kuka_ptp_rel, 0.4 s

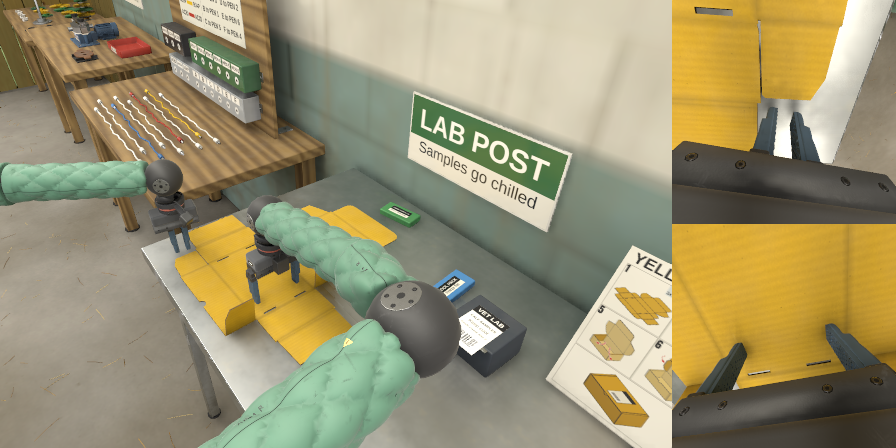R joints 102 15 -108 92 101 -75 -5, 769 113 15, 0 0 -100, 98 -19 0, 99. L joints 92 67 -94 109 90 -87 -69, 719 419 19, 0 0 -100, -93 37 0, 18. Torso joints 477. Base. Camera 244 -524 787, 62 53 -59, 64 -77 -1

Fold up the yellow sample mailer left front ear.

R: GRIP(100.0)
L: PTP_REL {A1 -0.60, A2 -0.28, A3 -0.07, A4 0.40, A5 -0.43, A6 0.52, A7 0.70}
